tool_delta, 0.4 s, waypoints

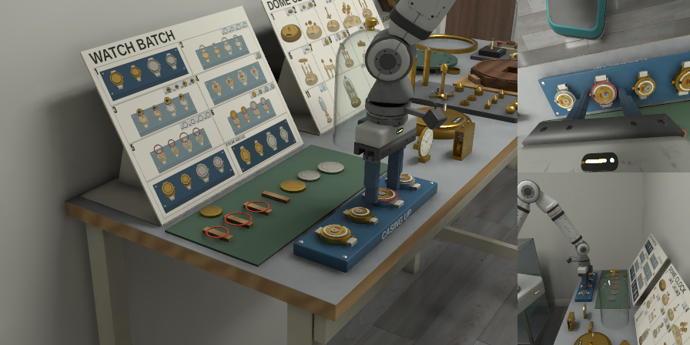R 199 521 1082, 1 100 0, -66 0 -75, 55. Camera 565, 0 41 91, 100 1 0

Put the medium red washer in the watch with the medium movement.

R488516483500500506497
